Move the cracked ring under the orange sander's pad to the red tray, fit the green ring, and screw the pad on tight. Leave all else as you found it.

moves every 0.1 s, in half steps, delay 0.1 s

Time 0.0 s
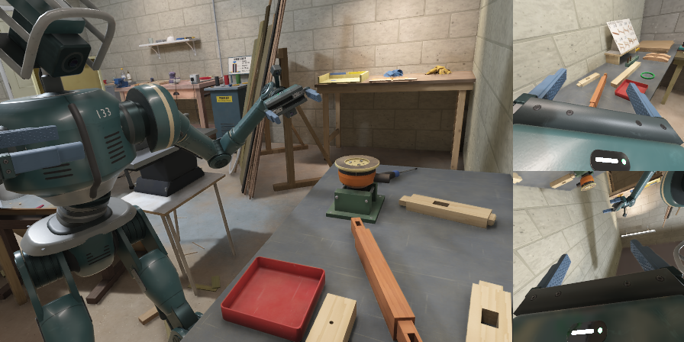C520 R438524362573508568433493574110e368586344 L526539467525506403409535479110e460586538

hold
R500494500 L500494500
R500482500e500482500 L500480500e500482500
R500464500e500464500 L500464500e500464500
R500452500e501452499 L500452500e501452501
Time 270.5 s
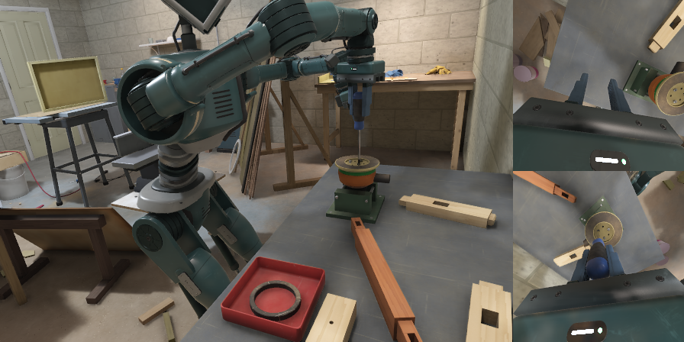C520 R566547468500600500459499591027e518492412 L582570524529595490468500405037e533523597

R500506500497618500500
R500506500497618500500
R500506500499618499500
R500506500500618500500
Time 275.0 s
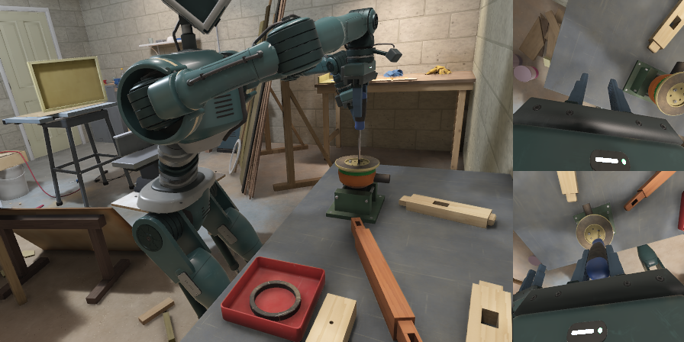C520 R566548468500600500437500423027e521501410 L582570524529595490468500405037e533523597

R500504500500618500500e494480503
R500504500499620499500
R501504501500620500500
R500504500500620500500
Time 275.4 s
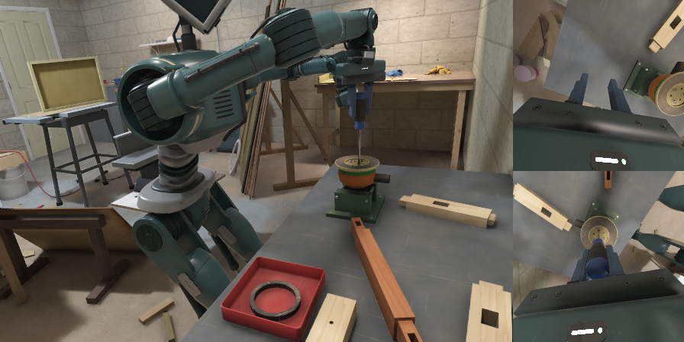C520 R566548468500600500400500495027e519498410 L582570524529595490468500405037e533523597

R500504500500618500500
R500504500499618499500
R501504501499618501500
R501504501500620500500
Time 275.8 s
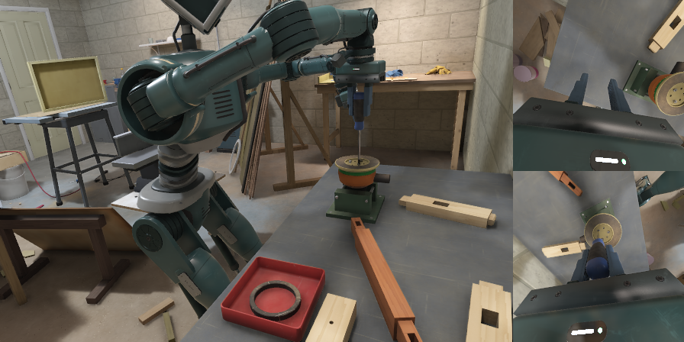C520 R566548468500600500430500571027e518495411 L582570524529595490468500405037e533523597

R500504500500620500500e493476507
R500504500499618499500
R500504500499620499500
R500504500500618500500
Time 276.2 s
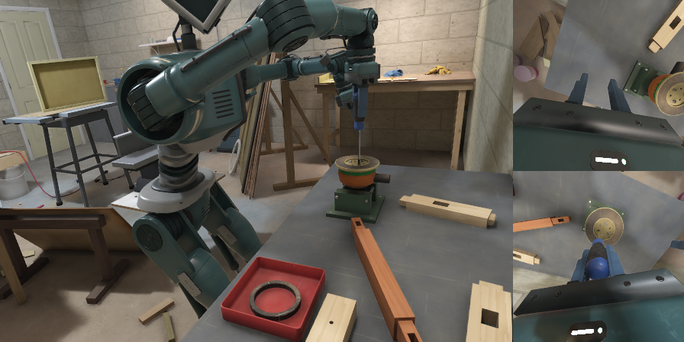C520 R566548468500600500517500599027e517489413 L582570524529595490468500405037e533523597

R501504499500618500500
R501504501499616501500
R501504501499618501500
R500504500499618499500e487472518
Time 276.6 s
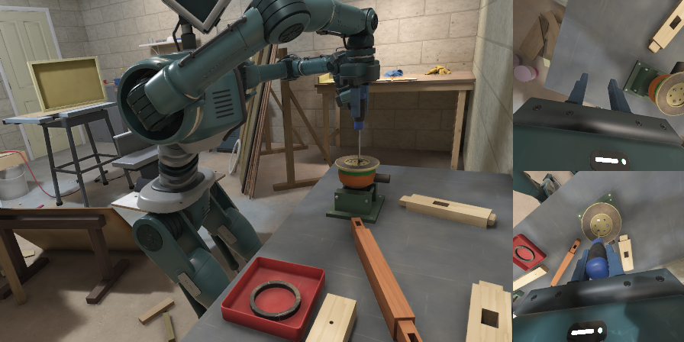C520 R566548468499600500584501554027e515485415 L582570524529595490468500405037e533523597

R500504500499610499500
R500504500500572500500
R501504499500530500500
hold
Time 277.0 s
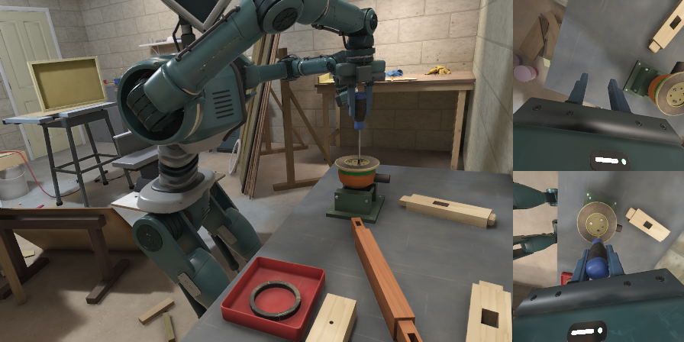C520 R566548468500600500600500496027e513482417 L582570524529595490468500405037e533523597

hold
R500496500
R500490500500492500500
R500488500500454500500
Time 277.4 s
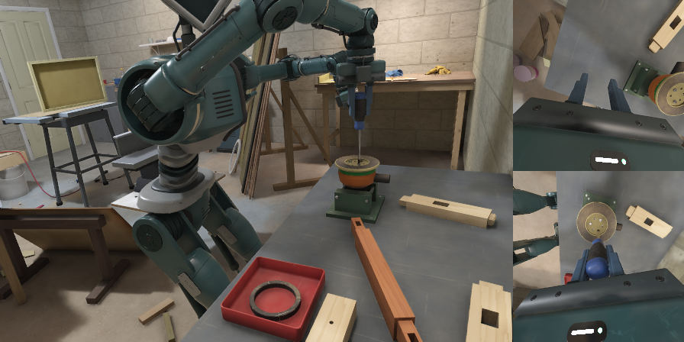C520 R566547468500600500600500494027e513482417 L582570524529595490468500405037e533523597

R500494500500412500500
R500500500500388500500
R501500499500384500500
R500500500500384500500
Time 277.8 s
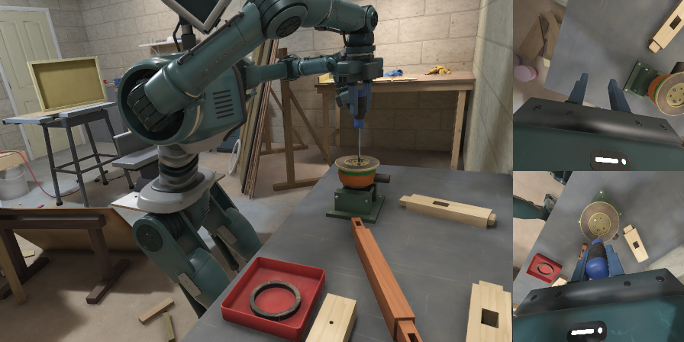C520 R566546468500600500578501562027e515486414 L582570524529595490468500405037e533523597

R500500500500384500500
R500500500500384500500
R500500500500386500500e506516492
R500500500500384500500
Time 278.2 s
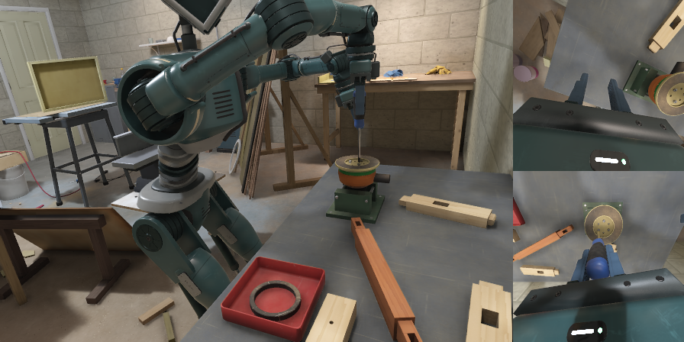C520 R566546468500600500507500600027e517490413 L582570524529595490468500405037e533523597

R500500500500382500500
R500500500501384501500
R500500500501384501500
R501500499500384500500
